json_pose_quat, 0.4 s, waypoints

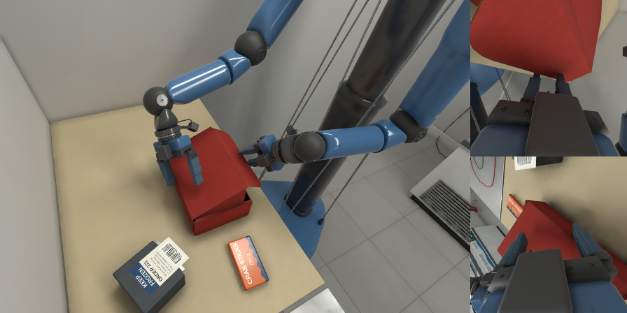R 609 -2 975, 0 63 -78, 51 -67 -54, 94. L 399 7 977, 26 -66 -71, 28 -65 71, 33. Base. Camera 773 393 1559, -43 -51 -74, -84 53 12
{"right": {"position": [0.609, -0.002, 0.975], "rotation": [0.322, -0.909, -0.250, -0.087], "gripper": 0.094}, "left": {"position": [0.399, 0.007, 0.977], "rotation": [0.377, 0.905, 0.183, 0.070], "gripper": 0.033}, "base": [0.000, 0.000, 0.000]}

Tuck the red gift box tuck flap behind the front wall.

{"right": {"position": [0.599, -0.001, 0.967], "rotation": [0.330, -0.909, -0.243, -0.071]}, "left": {"position": [0.438, 0.001, 0.982], "rotation": [0.374, 0.906, 0.181, 0.075], "gripper": 0.028}}
